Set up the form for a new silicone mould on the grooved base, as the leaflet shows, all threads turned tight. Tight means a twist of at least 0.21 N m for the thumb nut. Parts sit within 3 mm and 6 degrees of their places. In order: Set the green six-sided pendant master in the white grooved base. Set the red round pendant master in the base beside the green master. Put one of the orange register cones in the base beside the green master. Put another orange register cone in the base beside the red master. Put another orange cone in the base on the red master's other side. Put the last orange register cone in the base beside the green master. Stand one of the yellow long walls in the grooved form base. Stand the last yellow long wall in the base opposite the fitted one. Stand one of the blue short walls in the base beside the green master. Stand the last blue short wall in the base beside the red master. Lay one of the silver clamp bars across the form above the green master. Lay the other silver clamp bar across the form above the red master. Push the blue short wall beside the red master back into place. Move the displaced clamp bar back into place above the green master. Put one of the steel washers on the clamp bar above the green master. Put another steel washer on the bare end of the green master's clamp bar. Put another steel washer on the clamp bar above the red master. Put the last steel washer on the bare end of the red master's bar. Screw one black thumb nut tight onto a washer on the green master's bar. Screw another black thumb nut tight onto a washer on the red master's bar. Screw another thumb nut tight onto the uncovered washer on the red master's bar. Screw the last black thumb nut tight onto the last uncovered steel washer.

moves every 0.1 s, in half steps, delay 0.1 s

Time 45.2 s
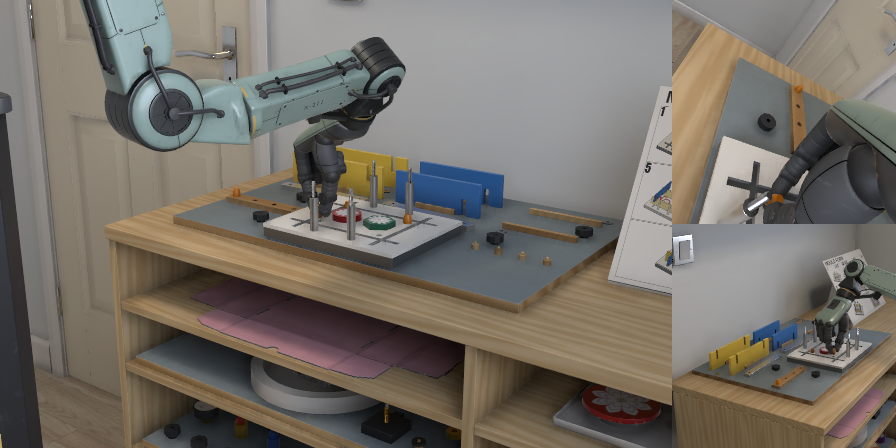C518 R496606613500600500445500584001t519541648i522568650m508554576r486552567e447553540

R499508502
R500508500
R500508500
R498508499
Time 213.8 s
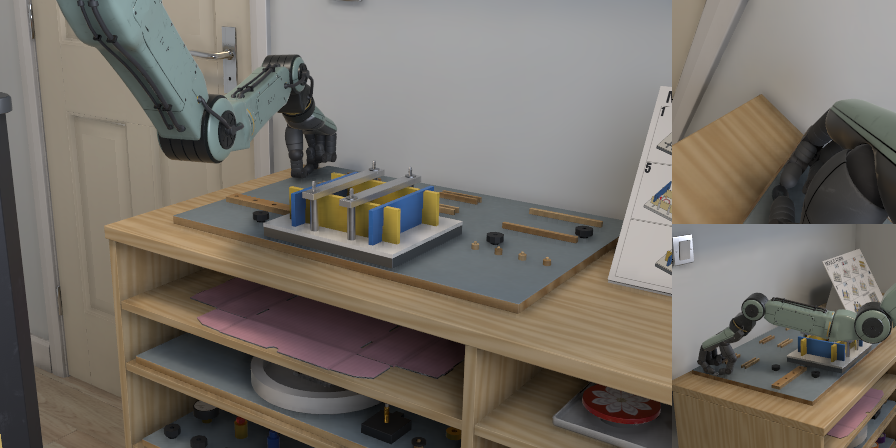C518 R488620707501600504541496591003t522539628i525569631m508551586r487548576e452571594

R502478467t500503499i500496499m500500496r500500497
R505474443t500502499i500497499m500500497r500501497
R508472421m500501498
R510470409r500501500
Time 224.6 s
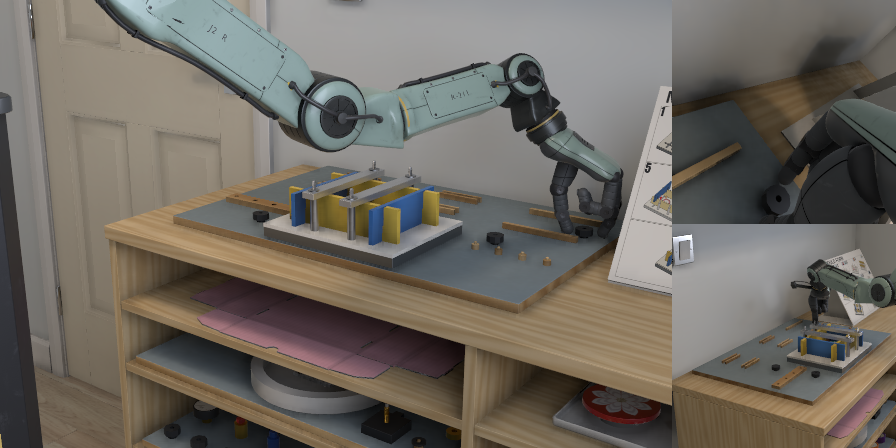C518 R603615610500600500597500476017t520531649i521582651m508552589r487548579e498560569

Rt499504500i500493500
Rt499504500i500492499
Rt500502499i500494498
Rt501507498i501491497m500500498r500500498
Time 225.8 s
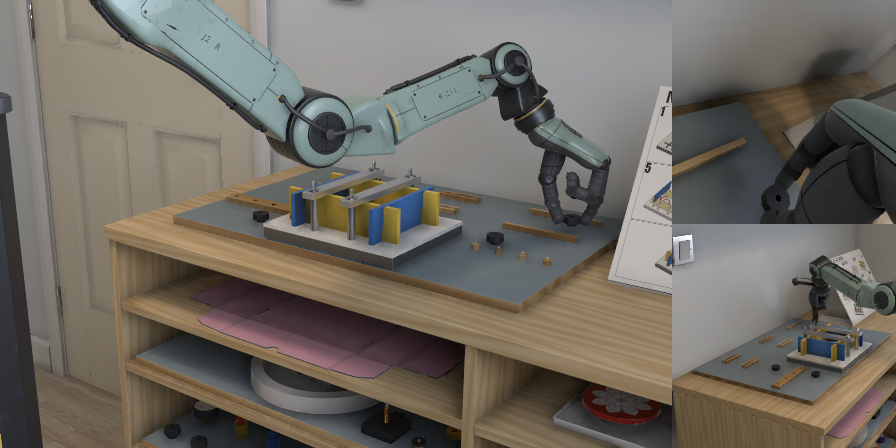C518 R594608611500600500599500488012t520534649i521576651m508553580r487549572e490570566

R420464515499464502500t501511498i502489497m500501497
R412460514499462502500t501512497i502488497r500501498
R401456515501456503500t501514496i502487496m500501498r500501498
R390456518501452503500r500502498
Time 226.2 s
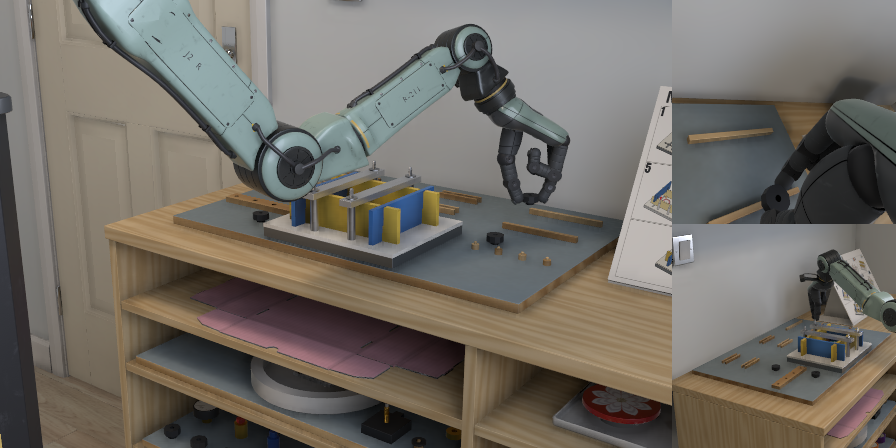C518 R576600614501600500599499516012t520534649i521576650m508554577r487550569e480580561

R385454518499450502500
R385456520499450504500t501512497
R386460521499450504500
R393466519499452504500
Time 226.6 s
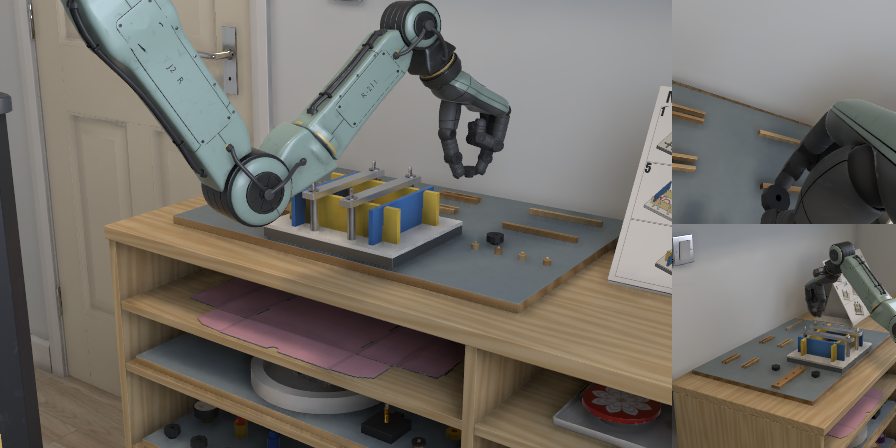C518 R551590619501600500586499551011t519534648i521575650m508554576r487552567e471585558

R414480513499462504500
R438494510501472503500
R469506505501484503500
R493508502
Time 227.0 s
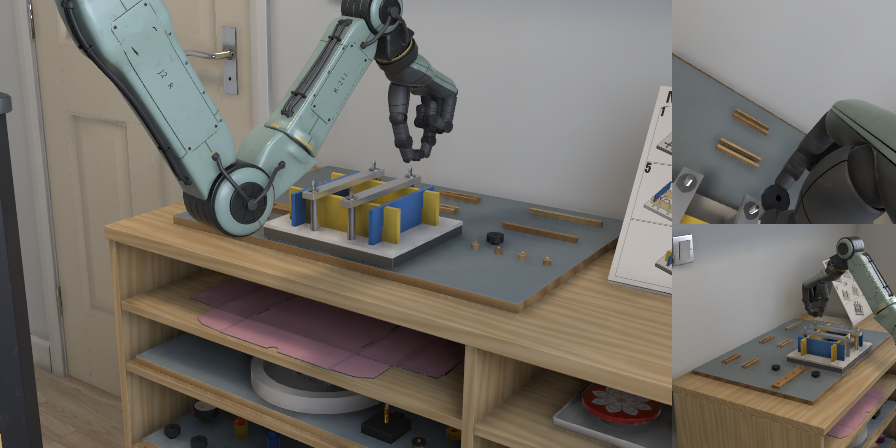C518 R534586622501600500570499572011t519534648i521575650m508554576r487552567e466588557

R502506501t502511497i502489497
R500502500t501507499i501493499
Rt501506499i501494499m500500501r500500501
Rr500499502
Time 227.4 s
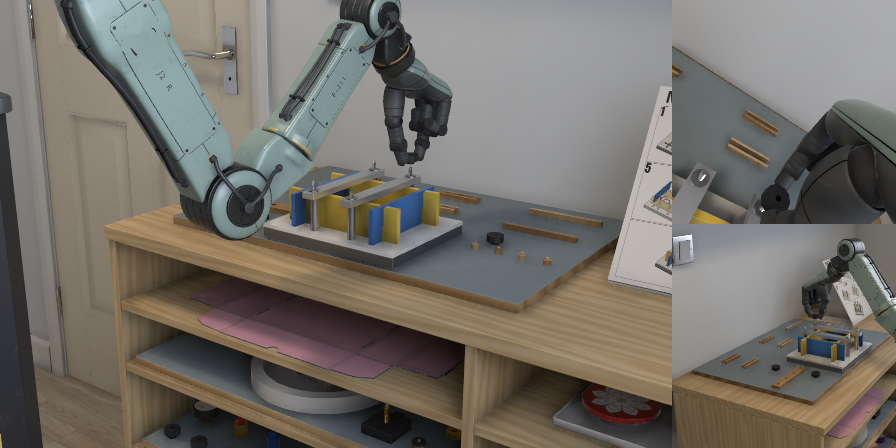C518 R534587622500600500569500572012t520534648i521576650m508554576r487552567e466588557

Rm500500502
hold
R500502500e498494499
Re493490496
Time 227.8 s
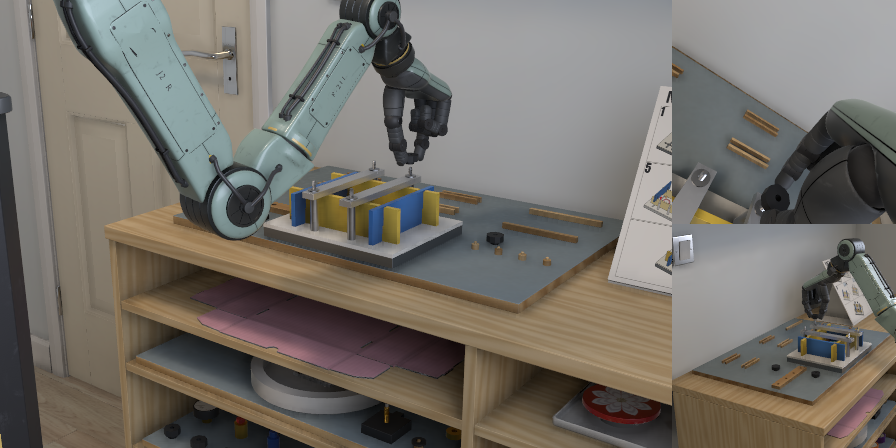C518 R533587622500600500569500572012t520534649i521576651m508554578r487551569e466588557

Re490486493
Re488482490
Re487480489
Re487478489
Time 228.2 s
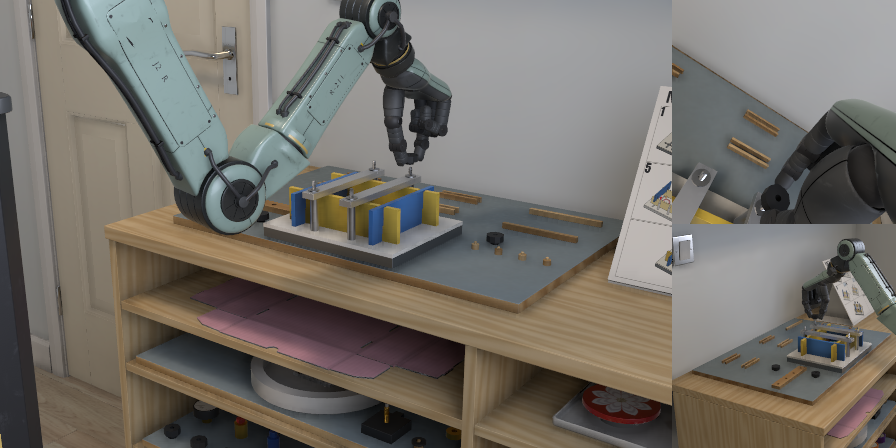C518 R533587622500600500569500572012t520534649i521576651m508554578r487551569e464584555

R500502500e485474487
Re483470486
Re483468486
Re483468486
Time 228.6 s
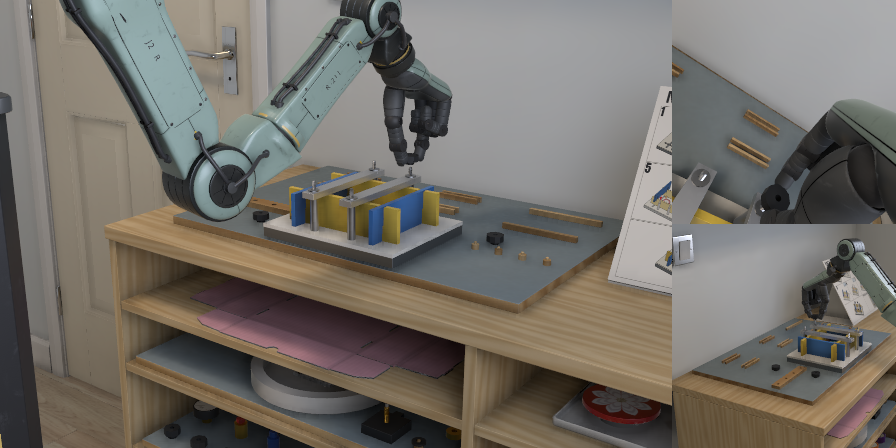C518 R533587622500600500569500572012t520534649i521576651m508554578r487551569e460577552

Re483468486
Re485468487
Re485468489
Re487466489
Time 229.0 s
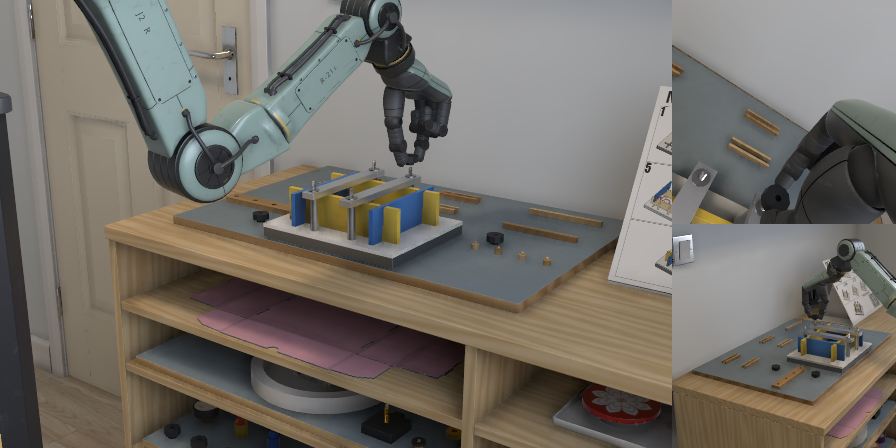C518 R533588622500600500569500572012t520534649i521576651m508554578r487551569e457570549

Re487466489
Re488466490
R500498500e488466490
Re490470493
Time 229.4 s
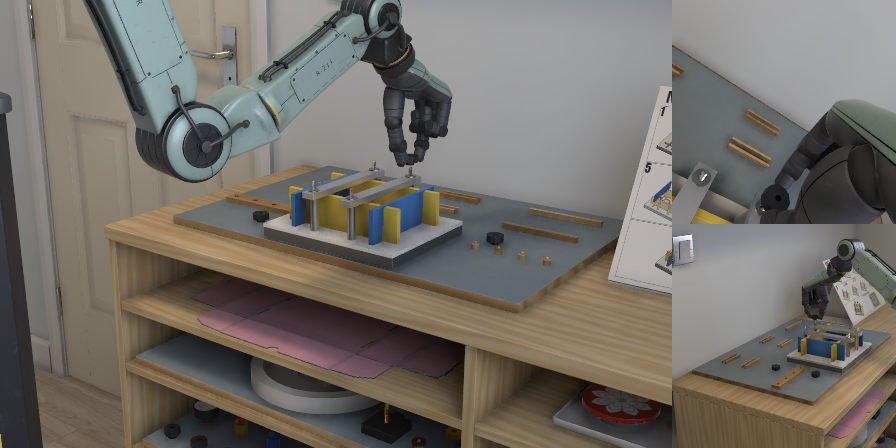C518 R533587622500600500569500572012t520534649i521576651m508554578r487551569e454562547

Re494478494
Re495484496
R500498500e497486497
Re498490499
